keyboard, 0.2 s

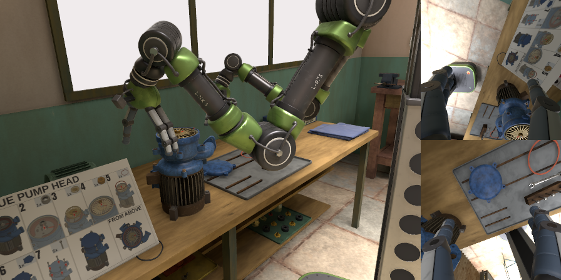R 36 318 1263, 4 100 4, 90 -5 44, 126, tips 0 -75 146, 12 74 147, -12 74 147. L -159 222 675, 0 100 0, -84 0 54, 126, tips 0 75 145, 12 -74 147, -12 -74 147. Base. Camera 592, -1 31 95, 100 4 0

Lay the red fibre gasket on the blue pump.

R> d23 f22 w34 e5
